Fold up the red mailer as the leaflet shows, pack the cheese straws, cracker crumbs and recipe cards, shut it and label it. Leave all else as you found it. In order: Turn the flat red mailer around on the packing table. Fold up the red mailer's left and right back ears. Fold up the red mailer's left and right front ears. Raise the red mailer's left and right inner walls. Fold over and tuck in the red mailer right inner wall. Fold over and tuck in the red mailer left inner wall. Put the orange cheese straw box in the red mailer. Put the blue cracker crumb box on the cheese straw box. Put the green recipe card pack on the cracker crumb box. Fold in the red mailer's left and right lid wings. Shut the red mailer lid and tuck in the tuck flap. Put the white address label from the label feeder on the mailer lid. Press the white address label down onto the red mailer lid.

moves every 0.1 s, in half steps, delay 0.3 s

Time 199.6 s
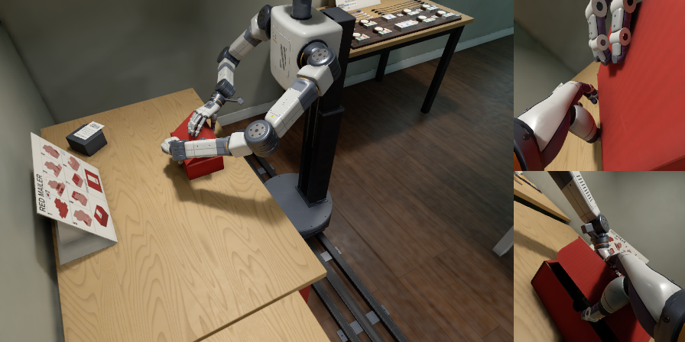C545 R439731541473585455456448427096t516489622i520601625m504606625r488607622l473603603e462709664 L410747527485595527547531417063t514493625i524415625m506414625r490460566l479461560e501683474

Ri501494501
Ri502495501 Lt502499500i500498500
Lt501499500
Ri502494502
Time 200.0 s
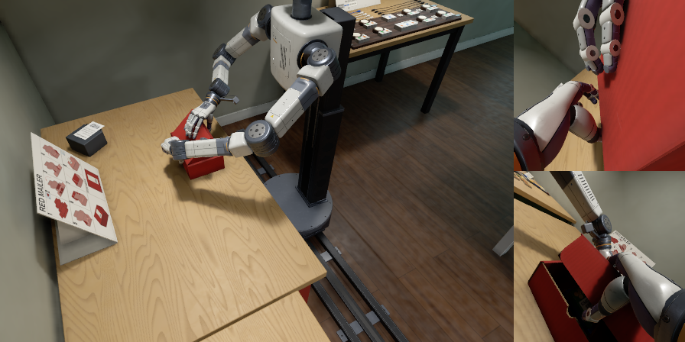C545 R437730540476586456459449424096t515489622i520599626m504606625r488607622l473603603e456704663 L410747528485595527547530417062t517492625i525415625m506414625r490460566l479461560e501683474

Rt498504501i501493502
Lt500499500i500499501
Ri501493501
Ri501494501 Lt500499500
Rt498503500 Lt501500500
Lt500501500
Lt500496500i500498499m500502500
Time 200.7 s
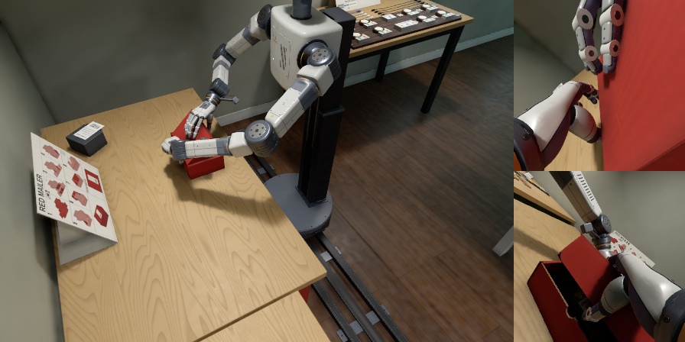C545 R437730540476586455459449424096t515489623i521599626m504606625r488607622l473603603e456704663 L410747528485595527547531417063t516491624i524413626m506414625r490460566l479461560e501683474

Lt500491500i500500499m500504500r500500498l500499498
Rt498502500i501493501 Lt500487499i500503499m500507499r500500497l501500497
Ri501493502 Lt500492499i500504500m500504499
Rt498502501i501492502 Lt500499500i500504500m500501500r500500497l501500497
Lt500505500i500502500m500497500r500500497
Rt498502501i501493501 Lt500506501i501501500m500497501
